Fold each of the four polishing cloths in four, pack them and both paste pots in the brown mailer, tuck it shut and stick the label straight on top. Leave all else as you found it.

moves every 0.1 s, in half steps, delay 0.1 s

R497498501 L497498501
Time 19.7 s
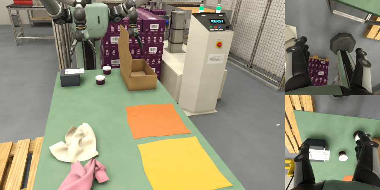C528 R403607587500600500590500543126t500425645i523574647m500574647r477574647e336516615 L483614660500600499410500457126t500576645i523426647m500426647r477426647e516522724

R483492515
R462484536
R446478549
R442478552
R442478552e439490519
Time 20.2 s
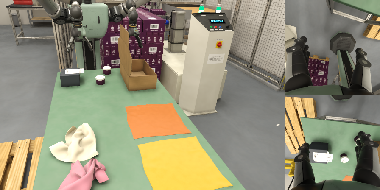C528 R395603595500600500590500543126t500425645i523574647m500574647r477574647e327515616 L483614660500600499410499457126t500576645i523426647m500426647r477426647e516522724

R442478552500500500500e439490523
R444478553e439494523
R445478551e442498522
R443478550e443500524
R445478551
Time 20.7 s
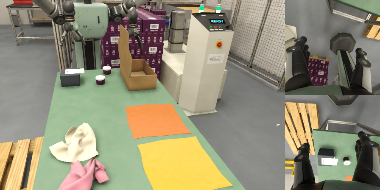C528 R380598609500600500590500543126t500425645i523574647m500574647r477574647e309513623 L483614660500600499410500457126t500576645i523426647m500426647r477426647e516522724

R444478553
R444478553
R458484539500502500500
R482492519
hold
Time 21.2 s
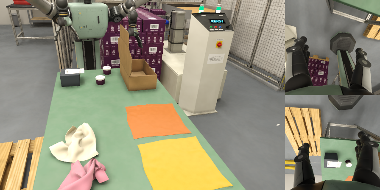C528 R367593621501600499590499543126t500425645i523574647m500574647r477574647e294515630 L482614660500600499410500457126t500576645i523426647m500426647r477426647e516522724

L502500501
R500500500
hold
hold
R496496505
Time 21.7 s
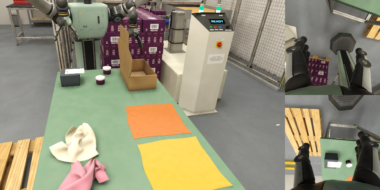C528 R367593621500600500590500543126t500425645i523574647m500574647r477574647e293515630 L483614660500600499410500457126t500576645i523426647m500426647r477426647e516522724

hold
hold
hold
B500502500
B502508500
B503516500
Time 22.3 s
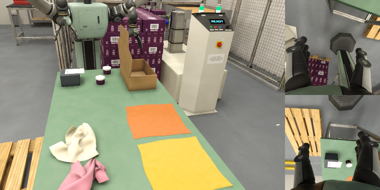C528 R367593621500600500590500543126t500425645i523574647m500574647r477574647e293515630 L483614660500600499410500457126t500576645i523426647m500426647r477426647e516522724

B505524500
B506532501
B508539501
B509545501
B510551501
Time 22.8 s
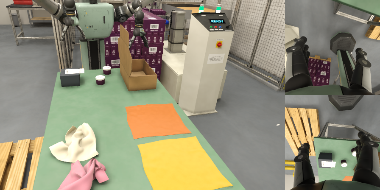C528 R384593625500600500590500543126t500425645i523574647m500574647r477574647e313515635 L500614664500600499410500457126t500576645i523426647m500426647r477426647e535522729

B510556501
B511560500
B512564501
B513566501
B513569501
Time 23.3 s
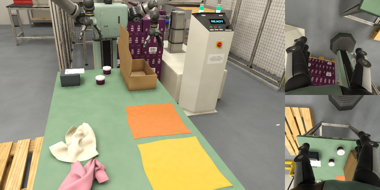C528 R412593633500600500590500543126t500425645i523574647m500574647r477574647e339515642 L528614672500600499410500457126t500576645i523426647m500426647r477426647e561522736

B514571501
B513568501
B513568501
B513566501
B512564501
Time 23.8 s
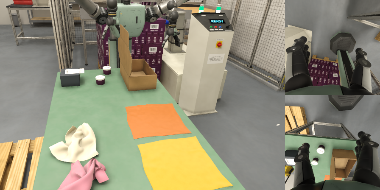C528 R450593643500600500590500544126t500425645i523574647m500574647r477574647e376515651 L565614682500600499410499457126t500576645i523426647m500426647r477426647e598522747

B511560501
B510554501
B510549501
B509543501
B507537500
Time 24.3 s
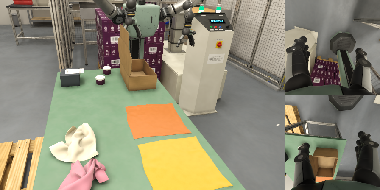C528 R481593651500600500590500544126t500425645i523574647m500574647r477574647e407515659 L597614691500600499410499456126t500576645i523426647m500426647r477426647e629522756

B506530500
B504522500
B502513501
B501506500
B504502500
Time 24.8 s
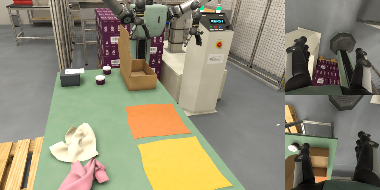C528 R496593655500600500590500544126t500425645i523574647m500574647r477574647e422515663 L612614695499600499410499456126t500576645i523426647m500426647r477426647e643522760

B510504500
B517508500
B525512500
B533515501
B539517501
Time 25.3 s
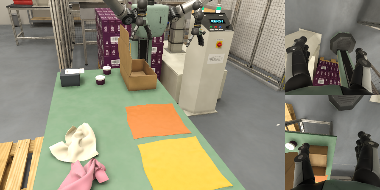C528 R501593650501600500590499544126t500425645i523574647m500574647r477574647e428515658 L616614690500600499410500456126t500576645i523426647m500426647r477426647e649522755

B545520501
B548521501
B552523501
B557525501
B558526501
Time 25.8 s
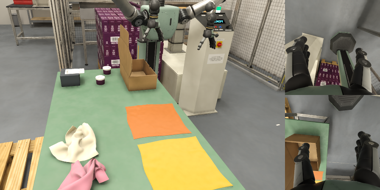C528 R523593633500600500590500544126t500425645i523574647m500574647r477574647e450515640 L638614673500600499410500456126t500576645i523426647m500426647r477426647e670522738

B560527501
B561527501
B560527501
B557526501
B554525501
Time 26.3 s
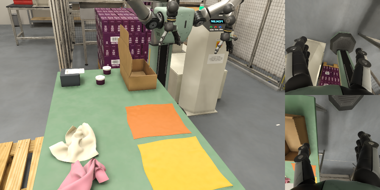C528 R554593607500600500589500545126t500425645i523574647m500574647r477574647e483515613 L669614648500600500411500455126t500576645i523426647m500426647r477426647e704522712

B550523501
B548521501
B543518501
B536516501
B528513500
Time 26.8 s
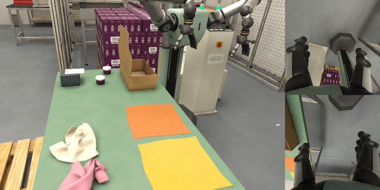C528 R575593591500600500589500545126t500425645i523574647m500574647r477574647e501515598 L690614633500600499411499455126t500576645i523426647m500426647r477426647e721522698

B522510500
B515506500
B507503500
hold
hold
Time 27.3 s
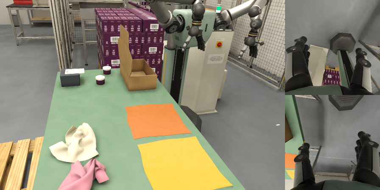C528 R584593584500600500589500545126t500425645i523574647m500574647r477574647e510515591 L699614625500600499411499455126t500576645i523426647m500426647r477426647e730522691

hold
hold
hold
hold
B502502497
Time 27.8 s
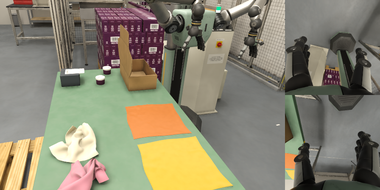C528 R584593584500600500589500545126t500425645i523574647m500574647r477574647e510515591 L699614625500600500411500455126t500576645i523426647m500426647r477426647e730522690

B506505492
B510508488
B514510484
B517513479
B521516474
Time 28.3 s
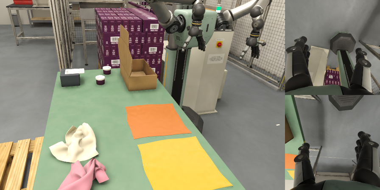C528 R585593582500600500591500541126t500425645i523574647m500574647r477574647e512515592 L701614618500600499409500459126t500576645i523426647m500426647r477426647e737522680

B525518470
B528521466
B531523462
B535526458
B538527455
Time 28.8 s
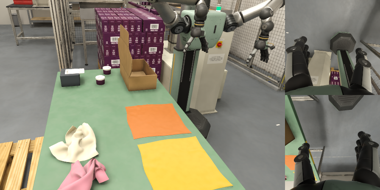C528 R587593576500600500595500531126t500425645i523574647m500574647r477574647e515515594 L707614600500600499405500469126t500576645i523426647m500426647r477426647e748522659

B540529451
B543531447
B547533444
B549534442
B550536440
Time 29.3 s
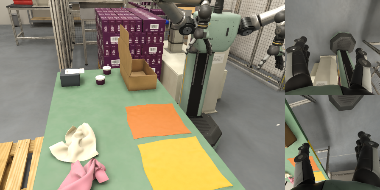C528 R590593566500600500599500512126t500425645i523574647m500574647r477574647e523515597 L712614566500600499401500488126t500576645i523426647m500426647r477426647e764522616

B554538436
B556538434
B558539431
B557540431
B559541430
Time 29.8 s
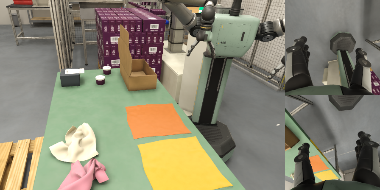C528 R590593552500600500599500487126t500425645i523574647m500574647r477574647e533515599 L709614522499600500401499513126t500576645i523426647m500426647r477426647e771522558

B559541430
B561542427
B562542426
B562543426
B560542429
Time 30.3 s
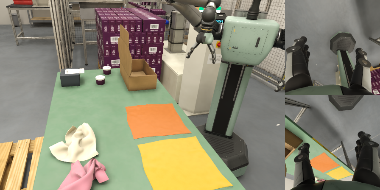C528 R587593537500600499592500461126t500425645i523574647m500574647r477574647e544515598 L693614476499600500408500539126t500576645i523426647m500426647r477426647e762522494

B561542428
B561542427
B560541428
B559540431
B558540432
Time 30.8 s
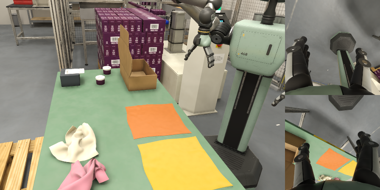C528 R579593524500600500578500437126t500425645i523574647m500574647r477574647e555515594 L665614436499600500422499563126t500576645i523426647m500426647r477426647e737522435

B556539433
B553537436
B551536438
B548534442
B547533444
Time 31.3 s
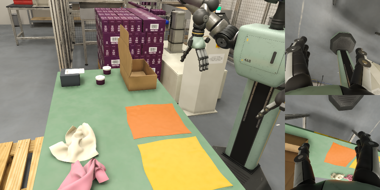C528 R569593513500600500560500420126t500425645i523574647m500574647r477574647e564515588 L630614408499600500440499580126t500576645i523426647m500426647r477426647e700522388

B545532446
B542530450
B538528454
B535526457
B532524460
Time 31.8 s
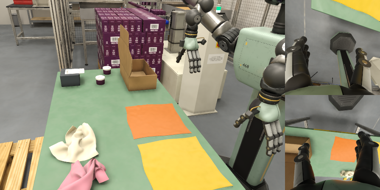C528 R559593507500600500542500409126t500425645i523574647m500574647r477574647e570515580 L596614391500600500459500591126t500576645i523426647m500426647r477426647e657522355

B529521465
B526519469
B521516474
B518514478
B514511483
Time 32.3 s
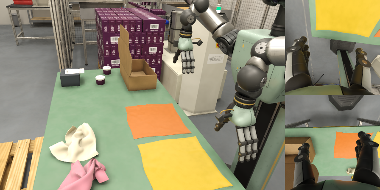C528 R553593504500600500530500405126t500425645i523574647m500574647r477574647e572515576 L575614384500600500470500595126t500576645i523426647m500426647r477426647e633522342

B510508487
B507505491
hold
hold
hold
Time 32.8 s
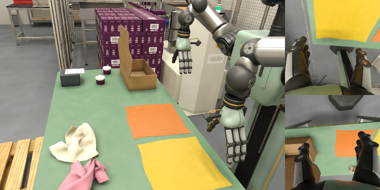C528 R551593504500600500527500404126t500425645i523574647m500574647r477574647e572515575 L569614383500600500473500596126t500576645i523426647m500426647r477426647e627522340

hold
hold
hold
R495502496500494500500t500502500i500498500m500498500r500498500 L493500506500494500500t500497500i500503500m500503500r500503500
R490504494500486500500t500506500i500494500m500494500r500494500 L483502515500486500500t500494500i500506500m500506500r500506500
